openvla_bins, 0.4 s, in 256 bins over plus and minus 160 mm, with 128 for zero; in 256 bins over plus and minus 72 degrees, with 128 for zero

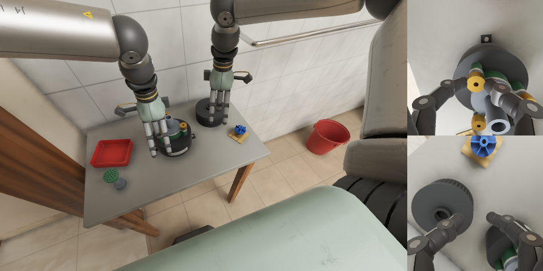R 59 -121 601, 1 61 79, -11 79 -61, 28, tips 0 -24 145, 23 102 129, 0 22 147, -23 102 129. L -153 -17 548, 0 62 79, -25 -76 59, 18, tips 0 20 145, 23 -101 131, 0 -16 146, -23 -100 131. Base. Camera 557, 0 -61 -80

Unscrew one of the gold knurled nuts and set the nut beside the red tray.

128 128 128 128 128 128 57 128 128 128 128 128 128 128 128 128 128 128 128 128 128 129 128 82 69 5 128 124 126 128 133 132 128 132 124 128 134 132 128 128 128
